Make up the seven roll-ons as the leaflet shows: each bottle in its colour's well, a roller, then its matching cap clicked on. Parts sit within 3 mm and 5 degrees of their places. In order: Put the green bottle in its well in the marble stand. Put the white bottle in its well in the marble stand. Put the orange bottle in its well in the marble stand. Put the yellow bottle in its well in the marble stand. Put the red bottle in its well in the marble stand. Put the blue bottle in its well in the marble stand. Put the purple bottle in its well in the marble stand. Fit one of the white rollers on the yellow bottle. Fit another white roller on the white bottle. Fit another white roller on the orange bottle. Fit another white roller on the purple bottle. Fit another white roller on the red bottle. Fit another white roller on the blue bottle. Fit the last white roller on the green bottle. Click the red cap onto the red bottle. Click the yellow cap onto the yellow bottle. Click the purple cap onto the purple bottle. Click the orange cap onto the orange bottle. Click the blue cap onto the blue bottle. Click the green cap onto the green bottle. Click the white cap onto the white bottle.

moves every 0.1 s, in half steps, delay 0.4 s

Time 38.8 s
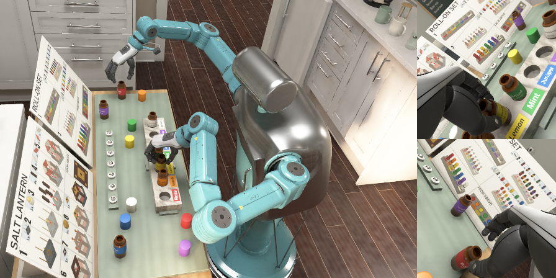C543 R442720563494600496416493446050t515514624i522579625m504580625e522693616 L490725462493600501599507487027t515476624i521435625m504434625e529699389

R500522500t500504500i500497500m500498500 Lt501487497i499509498m500504499
R502544499t500506500i500495500m500496500 Lt500496499i500503499m500501499
R501550502t500506500m500495500 Lt500501500i500499500m500499500
R500540500t500505500i500495500m500495500 Lt500501500i500499500m500499500
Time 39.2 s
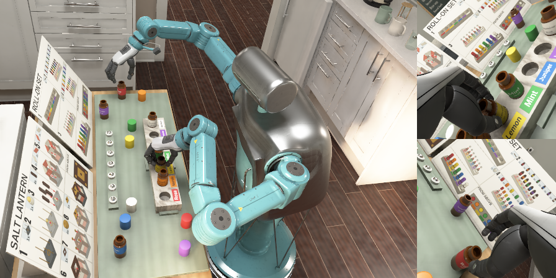C543 R442720563494600496416493446050t515514624i522579625m504580625e522693616 L490727462493600501599507487027t515476624i521435625m504434625e529700388

R500522500t500504500i500496500m500496500 Lt500502500i500498500m500498500
R500508500t500504500i500496500m500496500 L500494500t500502500i500498500m500497500
Rt500504500i500496500m500496500 L501472497t500506500i500493500m500493500
Rt500504500i500496500m500496500 L497450490t500509500i500488500m500489500
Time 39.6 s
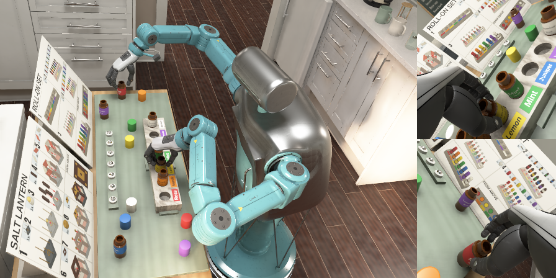C543 R442728563494600496416493446040t515520624i522574625m504576625e523696617 L490727462493600501599507487030t515478624i521433626m504433625e529700388

Rt500504500i500496500m500496500 L489444460t500506500i500490500
Rt500499500i499500500m500496500 L480450427
Rm500499500 L474470403
Rt501507498i499497499 L470490393e562512443
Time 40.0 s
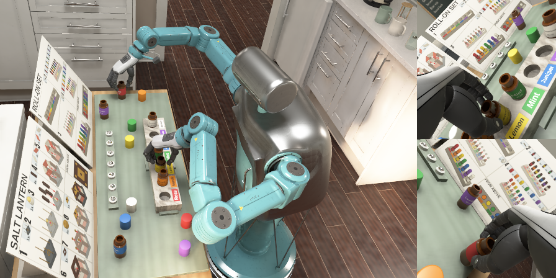C543 R442730563494600496416493446031t515524625i522570625m504571625e523696618 L490723462493600501599507487038t515481624i521429626m504428625e529699388

Rt501514497i500492498m500498499 L470500388e566516445
R502496499t501511498i500494499m500499499 L469500387e562516454
R501476497t501510498i500493499m500497499 L470502388e555516463
R503452494t501511498 L468502389e549516468
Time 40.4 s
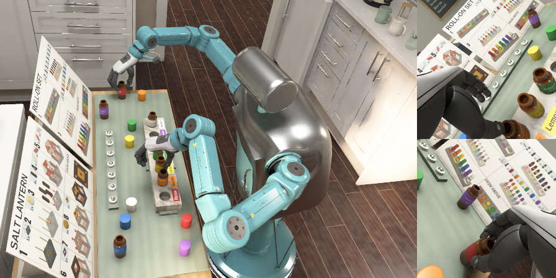C543 R442730563494600496416493446031t515523625i521569625m504568625e523696617 L485714446493600501599507487050t515486624i521420626m504421625e536697381

R510428476i500492498m500496499 L468502389e542510477
R518416458t501512497i500491498m500496499 L470504388
R529420436t501513497i499490498m500495499 L470508388
R535436419t501515496i499490497 L471516395
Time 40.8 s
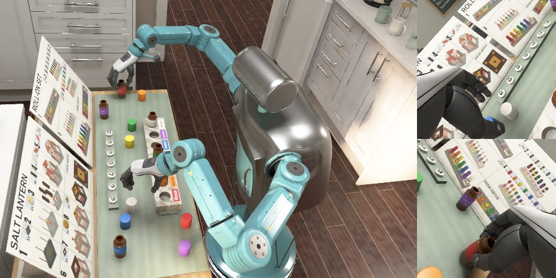C543 R442727562494600496416493446028t515526624i521568625m504569625e523696617 L479715422493600501599507487050t515486624i521420626m504421625e549700371

R538452408m500495498e476458470 L477522417
R541466402e477456467 L485526444
R543476401 L493516472
R542484399
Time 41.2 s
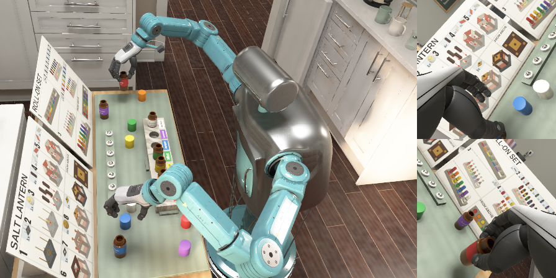C543 R447711552494600496416493446027t515526624i521568626m504569625e519690614 L472716399493600502599507487050t515486624i521420626m504421625e556703367

R544490398 L500500500
R544496398e473458447
R546498397
R544498398
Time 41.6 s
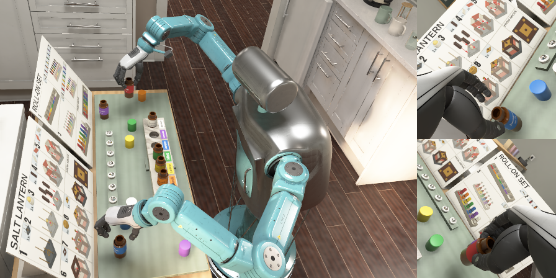C543 R455704531494600497416494446027t515526624i521568625m504568625e514681607 L469720388493600501599507487050t515486624i521420626m504421625e558705366

R544500398
R544500398e480460422
R543500396e484460413
R543500396e487464407
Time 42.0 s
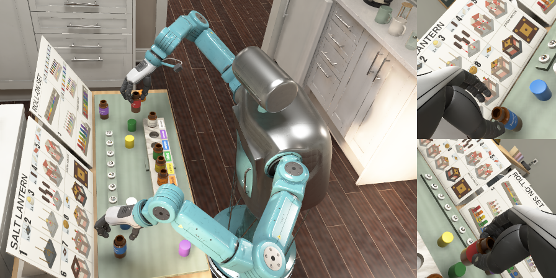C543 R465703509494600497416494446027t515526624i521568625m504568625e508673595 L469720389493600501599507487050t515486624i521420626m504421625e558705366

R546500397e491470405
R546498397e497474403
R544498398e502478401
R544500398e508482399
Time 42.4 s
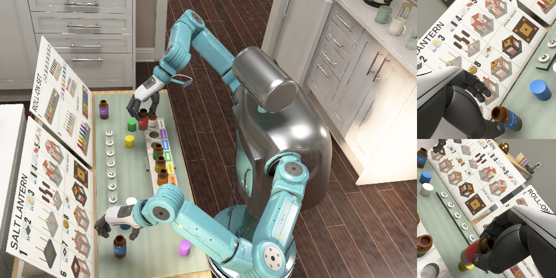C543 R474703487495600497416494446027t515526624i521568625m504568625e503664578 L469720389493600501599507487050t515486624i521420626m504421625e558705366

R544500398e515486400
R544500398e522492399
R544500398
R543508401e516520402
